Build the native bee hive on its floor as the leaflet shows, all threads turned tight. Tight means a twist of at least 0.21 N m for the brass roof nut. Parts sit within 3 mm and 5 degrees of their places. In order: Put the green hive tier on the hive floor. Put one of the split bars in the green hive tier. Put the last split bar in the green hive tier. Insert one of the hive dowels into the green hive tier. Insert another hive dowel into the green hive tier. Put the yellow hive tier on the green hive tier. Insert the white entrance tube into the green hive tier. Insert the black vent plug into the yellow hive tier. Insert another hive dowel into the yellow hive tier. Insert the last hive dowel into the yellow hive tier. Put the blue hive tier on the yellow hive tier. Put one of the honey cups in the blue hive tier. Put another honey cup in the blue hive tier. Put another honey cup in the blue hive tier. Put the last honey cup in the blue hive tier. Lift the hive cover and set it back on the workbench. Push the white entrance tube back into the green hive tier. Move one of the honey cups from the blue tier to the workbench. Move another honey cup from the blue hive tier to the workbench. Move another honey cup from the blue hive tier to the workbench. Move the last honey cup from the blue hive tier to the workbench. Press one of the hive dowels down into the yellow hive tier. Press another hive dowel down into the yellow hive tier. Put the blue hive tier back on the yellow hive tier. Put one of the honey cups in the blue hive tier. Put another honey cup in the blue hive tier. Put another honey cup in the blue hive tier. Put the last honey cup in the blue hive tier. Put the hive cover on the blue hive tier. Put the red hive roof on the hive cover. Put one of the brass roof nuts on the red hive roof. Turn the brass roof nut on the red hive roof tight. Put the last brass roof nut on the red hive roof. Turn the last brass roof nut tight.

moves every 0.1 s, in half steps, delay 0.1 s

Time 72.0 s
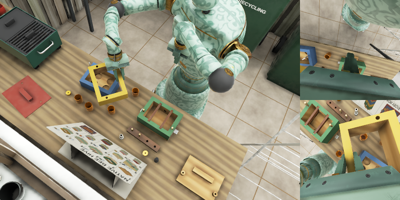C562 R486746405516592465408501462022e472714496 L554732428500600499586500449000e582670362

R614496459496468498500
R613496458495468497500
R611496459495468497500
R611496459495468497500
R611502459492470497500
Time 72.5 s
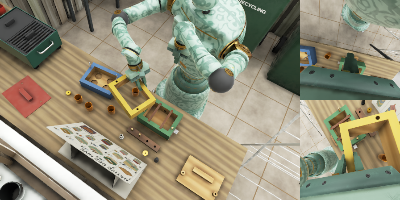C562 R515746394528591469423502436022e479715480 L554732428500600499586500449000e583670362

R611510459492470497500
R607522460490470495500 L501500501
R600532464490472495500
R572536476492480497500
R543532485494488500500
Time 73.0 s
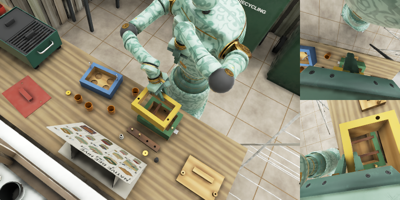C562 R542752384540588473443501418022e491721464 L554732428500600499586500449000e583670362

R519522494
R507510496497498500500
R503502500
hold
hold
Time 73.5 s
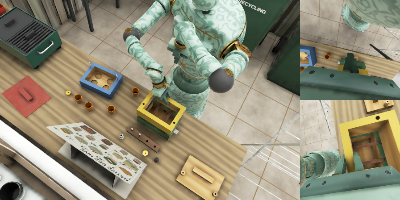C562 R546757382542587474447500415022e495726461 L554732428500600499586500449000e583670362

hold
R500496500
R500496500497500503500
R503498500
R506502500497500500500
R507504502497502500500
R504506502
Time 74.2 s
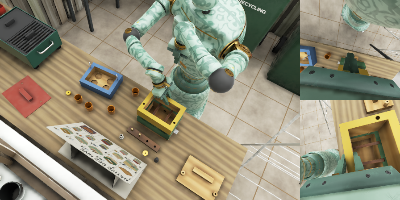C562 R547757382542587473447499415022e495726461 L554732428500600499586500449000e583670362

R501510501
R500514500
R500516500
R499520501
R499522501501498499500
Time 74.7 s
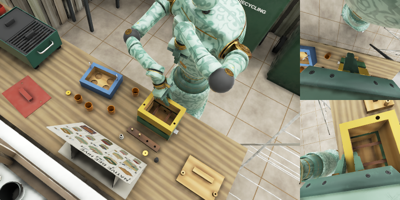C562 R547760382541587471446497416022e495728462 L554732428500600499586500449000e583670362

R497524500
R501510499
R501500501
hold
hold
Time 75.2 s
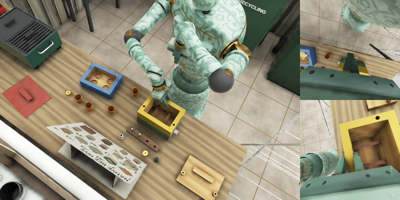C562 R547764382542586472446499416022e496731462 L554732428500600499586500449000e583670362

R501502501501500501524
hold
R501502501499500501500
R500498500
R500494500
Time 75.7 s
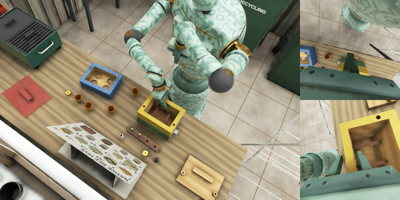C562 R547764382542587473446499416046e496731462 L554732428500600499586500449000e583670362

R500480500
R500464500
R500454503
R494450508501502501500
R470450532508508503500
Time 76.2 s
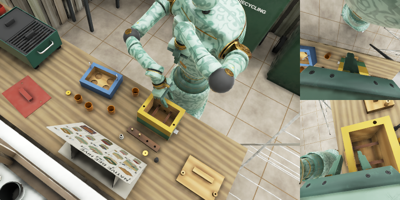C562 R547758382542586472446499416046e495727462 L554732428500600499586500449000e583670362

R446452559512514505500
R428462578515518508500e443458556
R423474585518520508500e444462566 L497500497501500501536
R422490589518520508500e448468574 L481500476503488503500
R420506591518520508500e452474581 L463500453504476507500
